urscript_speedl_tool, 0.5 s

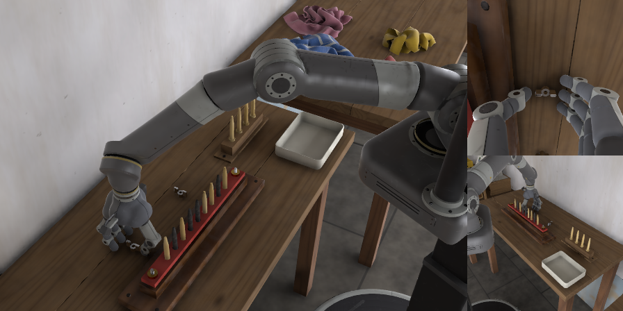R -243 1115 940, -3 100 2, -87 -3 49, 52, tips 0 -39 176, 30 36 178, 0 37 178, -30 36 178. Base. Camera 1965, 1 66 75, 100 -1 0

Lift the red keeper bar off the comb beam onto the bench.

speedl(in_tool([-0.002, 0.006, -0.174, 0.00, 0.00, 0.00]), a=5)
rq_move(167)
set_thumb([0.000, 0.000, 0.000])
set_index([0.000, 0.000, 0.000])
set_middle([0.000, 0.000, 0.000])
set_ring([0.000, 0.000, 0.000])
set_base([0.000, 0.000, 0.000])
